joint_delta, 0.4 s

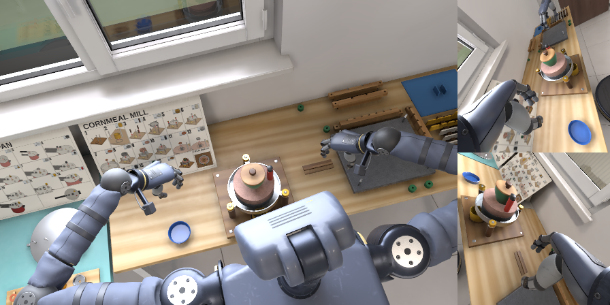R joints 107 82 -122 130 76 -40 10, 420 -260 212, 0 0 -100, 76 66 0, 63, tips 15 8 125, 24 86 125, 6 86 125, -10 40 66, -22 39 60. L joints 78 82 -78 124 101 -56 -21, 420 260 272, 0 0 -100, -52 86 0, 30, tips 15 -24 124, 24 -70 125, 6 -69 125, -10 -40 66, -22 -39 60. Torso joints 749. Base. Camera -73 90 1307, 48 -2 -88, -21 -97 -9

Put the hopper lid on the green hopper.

done
